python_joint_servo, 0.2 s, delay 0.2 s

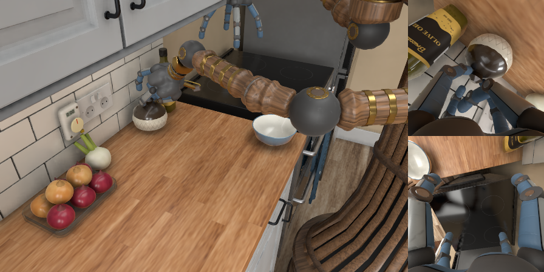R joints 92 106 -68 118 115 -99 133, 477 -489 1194, 3 2 -100, -20 -98 -3, 195, tips 0 -110 179, 109 0 179, 0 109 179, -109 0 179. L joints -9 85 -84 62 -114 53 -155, 812 -403 1020, 43 -53 -73, -46 57 -68, 0, tips 0 -34 122, 25 0 181, 0 -52 179, -25 0 182. Torso joints 268. Camera 940 661 1588, -24 -79 -57, -95 30 0
right.servo_j([1.611, 1.847, -1.181, 2.062, 2.004, -1.731, 2.317])
right.gripper.move(0.195)
right.move_thumb(0.000, -0.110, 0.179)
right.move_index(0.109, 0.000, 0.179)
right.move_middle(0.000, 0.109, 0.179)
right.move_ring(-0.109, 0.000, 0.179)
left.servo_j([-0.165, 1.491, -1.470, 1.081, -1.988, 0.919, -2.699])
left.gripper.move(0.000)
left.move_thumb(0.000, -0.034, 0.122)
left.move_index(0.025, 0.000, 0.181)
left.move_middle(0.000, -0.052, 0.179)
left.move_ring(-0.025, 0.000, 0.182)
torso.move(0.268)

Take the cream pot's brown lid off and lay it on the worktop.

right.servo_j([1.611, 1.844, -1.185, 2.065, 2.000, -1.728, 2.319])
left.servo_j([-0.163, 1.487, -1.458, 1.086, -1.994, 0.929, -2.702])
left.move_index(0.010, 0.003, 0.174)
left.move_ring(-0.010, 0.003, 0.175)
torso.move(0.270)
